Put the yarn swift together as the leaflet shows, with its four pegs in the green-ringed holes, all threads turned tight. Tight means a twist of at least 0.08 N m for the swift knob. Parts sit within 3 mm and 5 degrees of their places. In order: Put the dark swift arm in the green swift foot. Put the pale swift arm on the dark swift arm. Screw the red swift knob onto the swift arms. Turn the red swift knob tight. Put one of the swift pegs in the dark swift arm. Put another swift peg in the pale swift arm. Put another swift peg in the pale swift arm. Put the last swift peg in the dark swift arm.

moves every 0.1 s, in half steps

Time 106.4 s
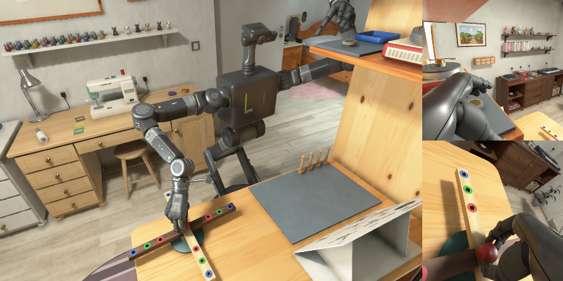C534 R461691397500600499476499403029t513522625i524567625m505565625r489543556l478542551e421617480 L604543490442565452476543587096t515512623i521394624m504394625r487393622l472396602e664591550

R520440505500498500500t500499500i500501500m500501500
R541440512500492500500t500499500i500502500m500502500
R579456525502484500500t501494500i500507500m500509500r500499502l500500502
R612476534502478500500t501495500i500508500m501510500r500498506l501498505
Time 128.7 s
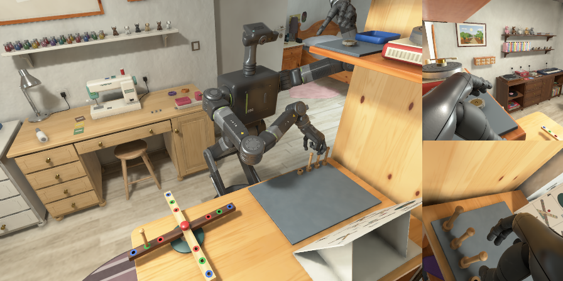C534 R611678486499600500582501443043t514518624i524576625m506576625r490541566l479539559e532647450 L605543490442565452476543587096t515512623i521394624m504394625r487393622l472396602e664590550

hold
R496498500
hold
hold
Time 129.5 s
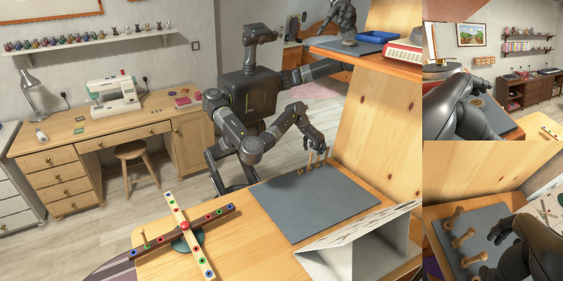C534 R611678486500600500582500443043t514518624i524576625m506576625r490541566l479539559e531648450 L605543490442565452476543587096t515512623i521394624m504394625r487393622l472396602e664590550

hold
hold
R498516502t501505500i500495500m500496500
R500534504500498500500
R498544504i500495500m500496500
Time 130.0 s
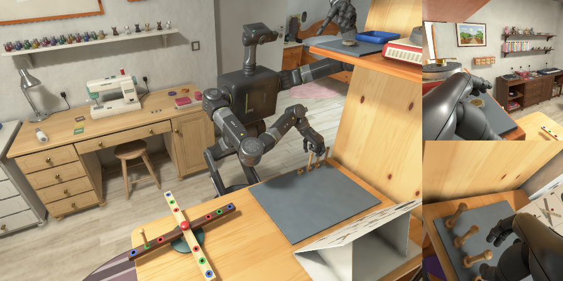C534 R611683487499600500583500444035t515522624i524571625m506572625r490541566l479539559e531649450 L605543490442565452476543587096t515512623i521394624m504394625r487393622l472396602e664590550

R498540502t500503500i500495500m500496500
R496524502500500498500t500503500i500495500m500496500
Rt500503500i500495500m500496500
Rt500504500i500495500m500496500
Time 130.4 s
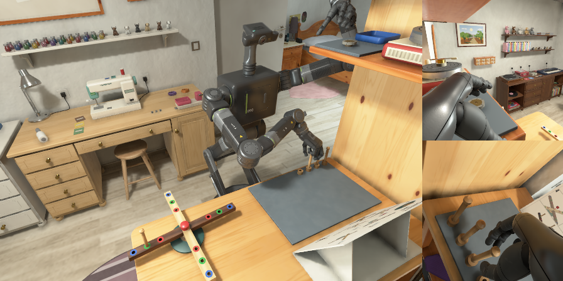C534 R610687487500600500583500444026t515525624i524565625m506567625r490541566l479539559e529653451 L605543490442565452476543587096t515512623i521394624m504394625r487393622l472396602e664590550

Rt500504500i500495500m500496500
Rt500504500i500495500m501496500
Rt500504500i500495500m501496500
R498498500t500504500i500495500m500496500
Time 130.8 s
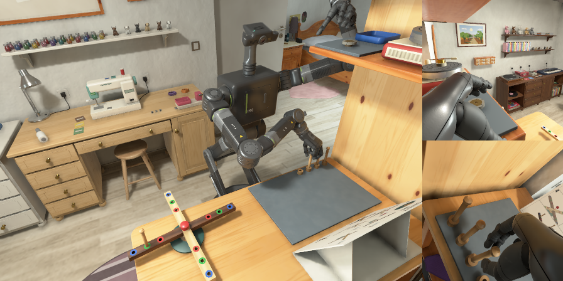C534 R610687487500600500583500444016t516530624i524559626m507562625r490541566l479539559e529653451 L605543490442565452476543587096t515512623i521394624m504394625r487393622l472396602e664590550

Rt500504500i500494500m500496500
Rt499504500i500494500m500496500
Rt499504500i500494499m500496500
Rt500504500m500496500
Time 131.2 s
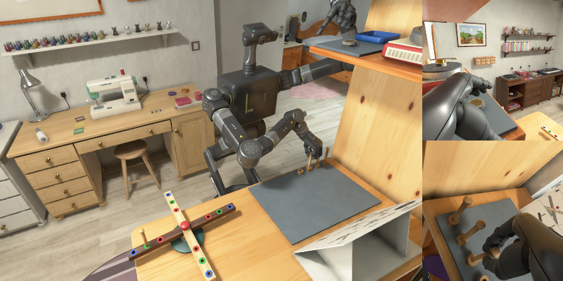C534 R611687487500600500583500444006t515534624i524552625m507558625r490541566l479539559e529653451 L605543490442565452476543587096t515512623i521394624m504394625r487393622l472396602e664590550

Rt500501500i500498500m500498500
Rt501504499i499499500m500499499r500500499
Rt501508497i499497499m499497498r500500497l500500498
Rt501511496i498495498m499496498l501500497
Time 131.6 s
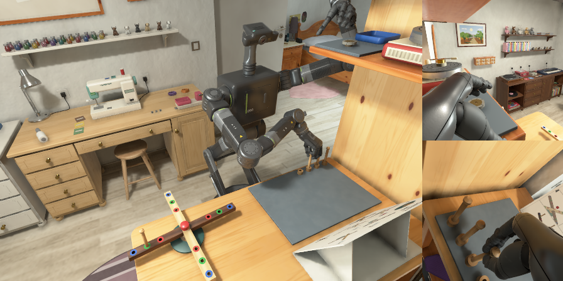C534 R611687487500600500583500444003t515536624i524551625m506557625r490541565l478539559e529653451 L605543490442565452476543587096t515512623i521394624m504394625r487393622l472396602e664591550

Rt500508497i499496498r500500497
R498494500t500505499i499497499r500500497l501501497
R498488500r500500497
R498476500r500500497l500500498
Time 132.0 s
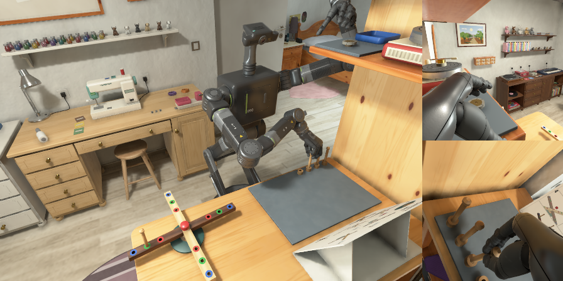C534 R611686487500600500583500444002t515536624i523549625m506557625r490541561l479540555e529652451 L605543490442565452476543587096t515512623i521394624m504394625r487393622l472396602e664590550

R498464502t500506498r500500497l500500498
R492452498
R486446493e501468488
R477448489t499506498m500495498r499501498l500501499
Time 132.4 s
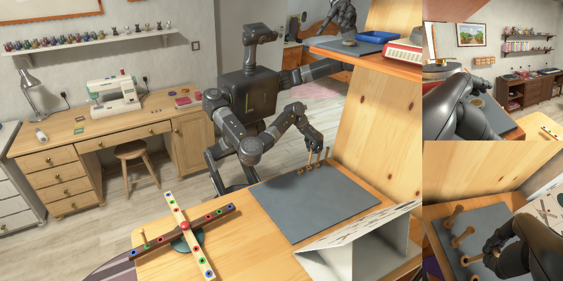C534 R609677486500600500583500444002t515537624i523549625m506557625r490540558l479540553e530648449 L605543490442565452476543587096t515512623i521394624m504394625r487393622l472396602e664590550

R475454487
R481474489
Rr500502499l500501499
hold
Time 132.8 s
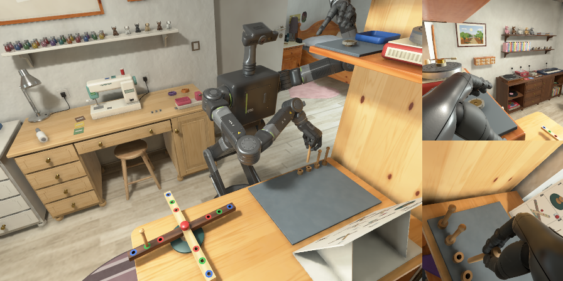C534 R606672484500600500583500444002t515537624i523549625m506557625r490542557l478541552e528645447 L605543490442565452476543587096t515512623i521394624m504394625r487393622l472396602e664590550

R498498502
hold
R491494487500502500500
R476490465500508500500
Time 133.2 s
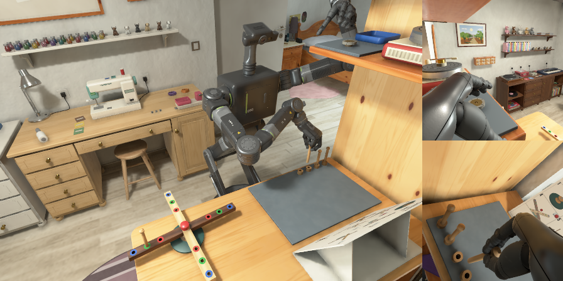C534 R606672483500600500582500443002t515537624i523549625m506557625r490543556l478542551e527645447 L605543490442565452476543587096t515512623i521394624m504394625r487393622l472396602e664590550

R458484433500516500500
R439480410500522500500
R428478396500524502500
R420478393500526502500e404482470
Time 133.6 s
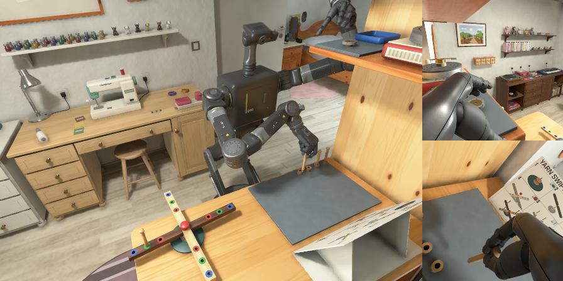C534 R593668464499600500573501431002t515537624i523549625m506557625r490543556l478542551e514644442 L605543490442565452476543587096t515512623i521394624m504394625r487393622l472396602e664590550

R416478395500528502500e399480474
R410478399498530500500
R405480402498530502500
R399482406500532502500
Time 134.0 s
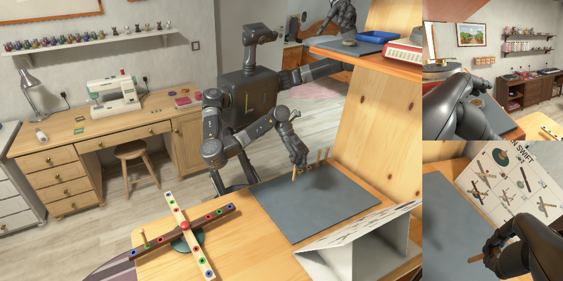C534 R575664444499600500557500418002t515537624i523549625m506557625r490543556l478542551e493641438 L605543490442565452476543587096t515512623i521394624m504394625r487393622l472396602e664591550

R395484412500532502500
R390486420498532502500e395480510
R386488427498532502500
R381490435500534502500
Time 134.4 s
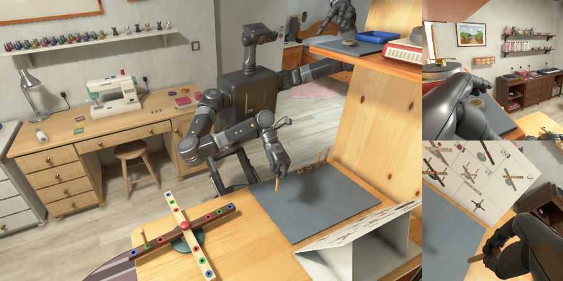C534 R553662428498600500537500407002t515537624i523549625m506557625r490543556l478542551e472637440 L605543490442565452476543587096t515512623i521394624m504394625r487393622l472396602e664591550

R377494445500534502500
R374496453498534502500
R372498461498534502500t498506498i500499499r500500499
R369500471500534502500
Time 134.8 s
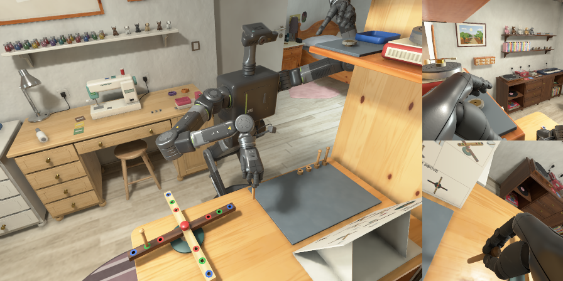C534 R527662418498600500514500401002t514537624i523549624m506557625r490543556l478542551e451634449 L605543490442565452476543587096t515512623i521394624m504394625r487393622l472396602e664591550

R365504480500534502500
R364506488500534502500i500499500m500494497
R366508498500532502500
R365508506500532502500t499507498
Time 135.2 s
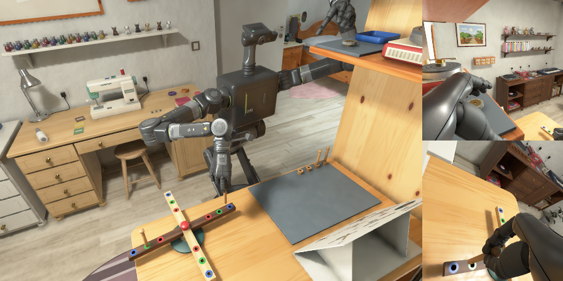C534 R500664416497600501490500400002t514536624i524549625m506557625r490543556l478542551e431627464 L604543490442565452476543587096t515512623i521394624m504394625r487393622l472396602e664591550

R367510514498532502500
R369512521498530502500
R370516527500530502500m500493497e447432613
R372516533500528502500t500508498e461438614
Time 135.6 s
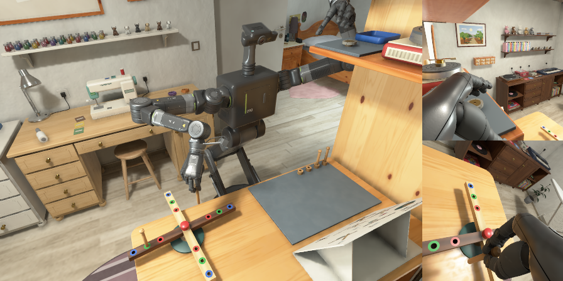C534 R473667421496600501469499405002t514537624i524549625m506557625r490543556l478542551e418612486 L604543490442565452476543587096t515512623i521394624m504394625r487393622l472396602e664591550

R374516537500528500500e474442613
R377518541500526502500e484446607
R396516538500522502500
R424512530500516502500t499509497i499498499
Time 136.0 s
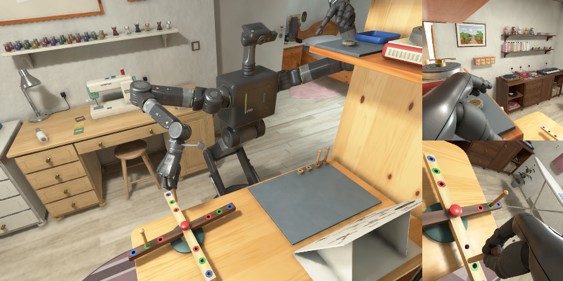C534 R449671429496600501454499411001t514537624i524549625m506557625r490543556l478542551e414602508 L604543491442565452476543587096t515512623i521394624m504394625r487393622l472396602e664591550

R453506517500510500500
R482502507500506500500
hold
R504498498
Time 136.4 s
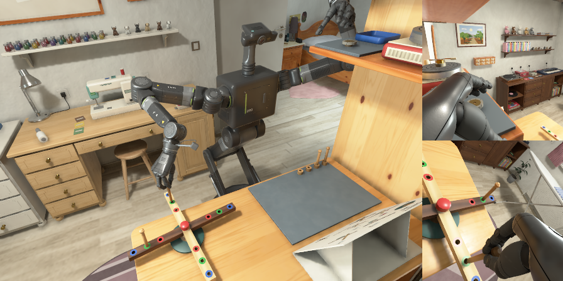C534 R445671431496600501451499413001t514537624i523549624m506557625r490543556l478542551e414600513 L604543491442565452476543587096t515512623i521394624m504394625r487393622l472396602e664591550

hold
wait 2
R504498498
R506498498t500509497i500499500m500492496
R506498498
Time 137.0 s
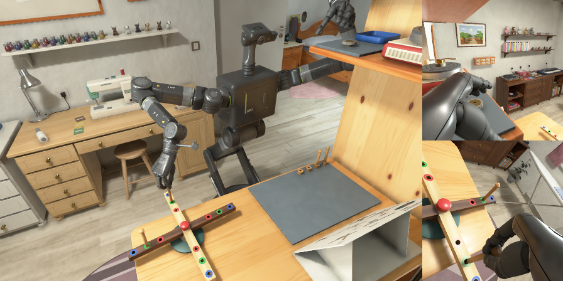C534 R445671430496600501451499413001t514537624i523549625m507557625r490543556l478542551e414600512 L604543490442565452476543587096t515512623i521394624m504394625r487393622l472396602e664591550

hold
hold
hold
R504500500500498502500
R506502500
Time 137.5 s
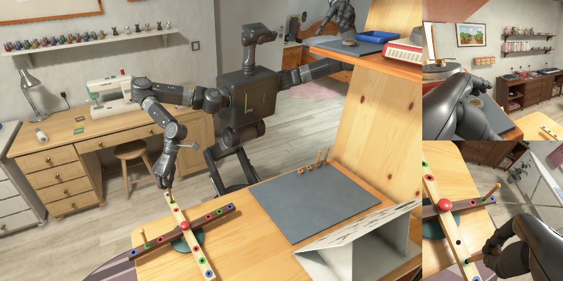C534 R446671430495600501451498413001t514537624i524549625m507557625r490543556l478542551e414600512 L604543490442565452476543587096t515512623i521394624m504394625r487393622l472396602e664591550

R506506500
R504508500
R502508500
R502508500
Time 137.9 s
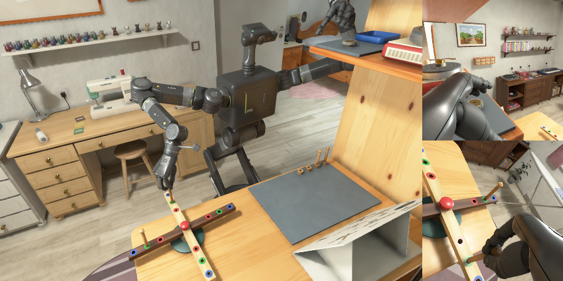C534 R446673430495600501452498413001t514537624i524549625m507557625r490543556l478542551e414600511 L604543490442565452476543587096t515512623i521394624m504394625r487393622l472396602e664591550

R502508500
R502508500
R502510500
R502510498
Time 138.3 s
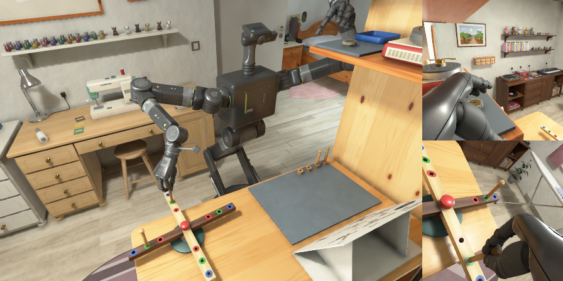C534 R446675431495600501451498413001t514537624i524549625m507557625r490543556l478542551e414600511 L604543490442565452476543587096t515512623i521394624m504394625r487393622l472396602e664591550

R502508498
R502508498
R502508500
R502508500
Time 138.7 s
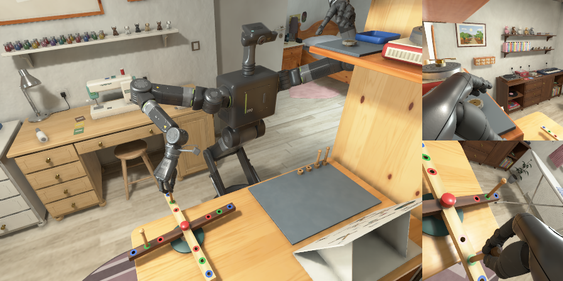C534 R446677430495600501452498413001t514537624i524549625m507557625r490543556l478542551e414601510 L604543490442565452476543587096t515512623i521394624m504394625r487393622l472396602e664591550

R502506500500500502500
hold
hold
Rt501509497i499500500m499491496
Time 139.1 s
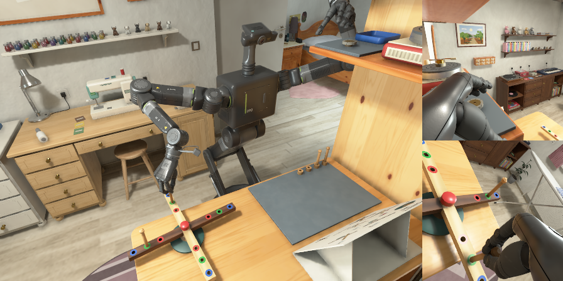C534 R446678430494600501452498413001t514537624i524549625m507557625r490543556l478542551e414601509 L604543490442565452476543587096t515512623i521394624m504394625r487393622l472396602e664591550

hold
Rt500505499i500499500m499495498
Rt500501500i500499500m500499500
Rt500499500i500500499m501501500
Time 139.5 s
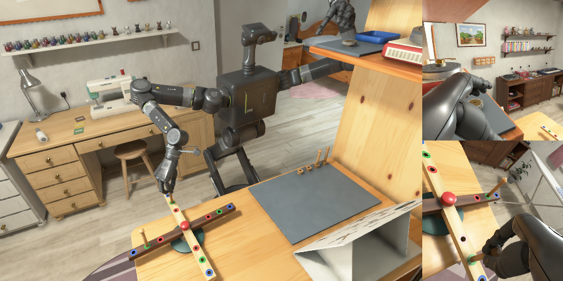C534 R446678431494600501452498413003t515536624i523549625m506558625r490543556l478542551e414601509 L604543490442565452476543587096t515512623i521394624m504394625r487393622l472396602e664591550

R502498498500498500500t500499500i500502500m501502500
Rt500498500i500503500m500502500
R502498500t500498499i500503500m500503499
Rt500493500i501513501m500508500r500498502l500499501
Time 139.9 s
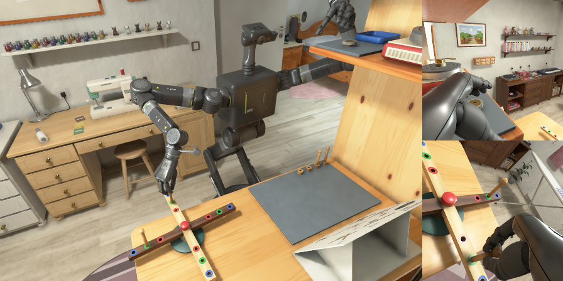C534 R446678430494600501452498412009t514533624i523552625m507561625r490543556l478542551e414601509 L604543490442565452476543587096t515512623i521394624m504394625r487393622l472396602e664591550

Rt500488500i501519501m500512500r500498506l501498505
R504488498t500485500i500520500m499514500r500500505l500499503
R504470498500502500500t501490500i500513500m499508500r500500503l500499502
R502452500r500500502l501498503
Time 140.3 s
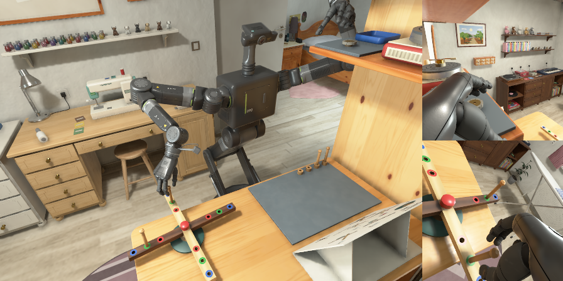C534 R446674430495600501452498413041t515519624i524574626m506575625r490541561l478540555e414600510 L604543490442565452476543587096t515512623i521394624m504394625r487393622l472396602e664591550

R502442500i500502500m500501500r500500502
R520438493500494500500r500500502
R557438479502484500500r500500502l500500502
R596446467502472500500r500500502e500532436
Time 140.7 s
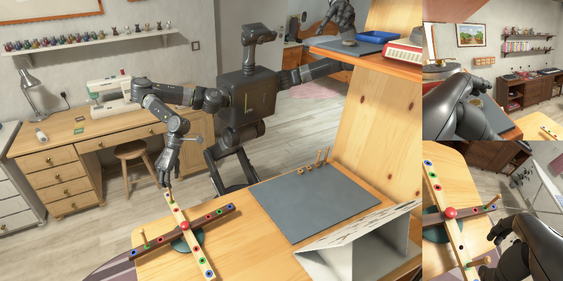C534 R453662428495600501458498409043t515518624i524575625m506576625r490541564l479538558e414599511 L604543491442565451476543587096t515512623i521394624m504394625r487393622l472396602e664591550

R622456463502464498500l500501501
R634464466500458498500r500499501l500501501
R636470476502456498500r500499501
R639472486502454498500
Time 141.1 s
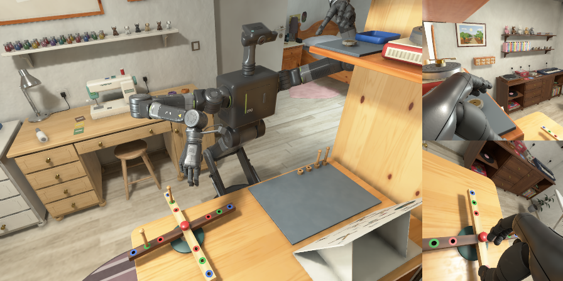C534 R479655422495600500486500401043t515518624i524575625m506576625r490540566l479539560e417609491 L604543490442565452476543587096t515512623i521394624m504394625r487393622l472396602e664591550

R638474496502454498500
R640476506500452498500
R639480518500450498500
R641484528500450498500
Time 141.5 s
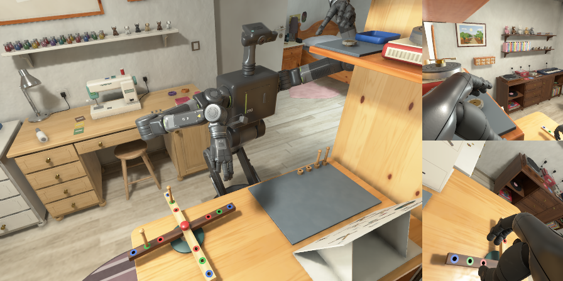C534 R507651424496600500520500402043t515518624i524575625m506576625r490540566l478539560e428623468 L604543490442565452476543587096t515512623i521394624m504394625r487393622l472396602e664591550

R638490538500450498500e587548409
R636494546502448498500e591534419
R629498555502448498500e594530429
R629502563502448496500e600532438
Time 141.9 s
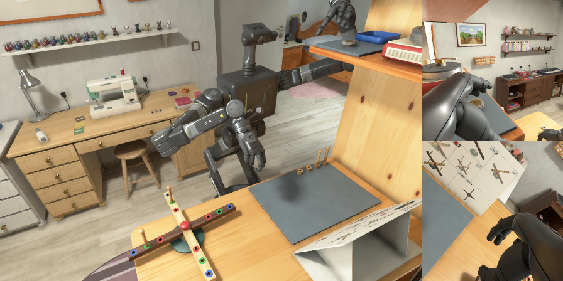C534 R534651433497600499553501415043t515518624i524575625m506576625r490540566l479539560e447632451 L605543490442565452476543587096t515512623i521394624m504394625r487393622l472396602e664591550

R622506567502450496500
R620510571500452498500
R618516577500452498500
R616520579502456498500
